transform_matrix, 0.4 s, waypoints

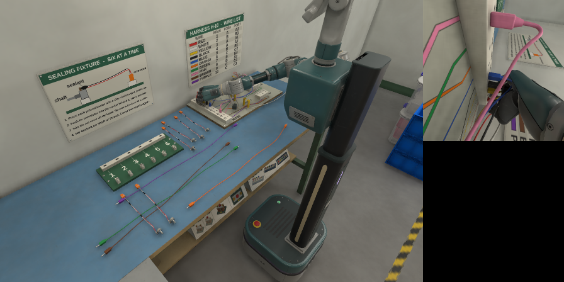R 642 66 850, 86 4 -50, 4 99 15, 0, tips 15 37 106, 18 56 110, 6 45 62, -10 43 56, -22 42 51. Base. Camera -304 884 1608, 55 -53 -65, -70 -72 -1
matrix: -0.503 0.044 0.863 0.642 0.149 0.988 0.037 0.066 -0.852 0.148 -0.503 0.850; gripper: 0.000; thumb: 0.015 0.037 0.106; index: 0.018 0.056 0.110; middle: 0.006 0.045 0.062; ring: -0.010 0.043 0.056; little: -0.022 0.042 0.051
base: 0.000 0.000 0.000

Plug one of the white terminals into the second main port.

matrix: -0.503 0.047 0.863 0.640 0.146 0.989 0.031 0.067 -0.852 0.141 -0.504 0.842; thumb: 0.021 0.061 0.090; index: 0.024 0.032 0.090; middle: 0.006 0.046 0.062; ring: -0.010 0.044 0.056
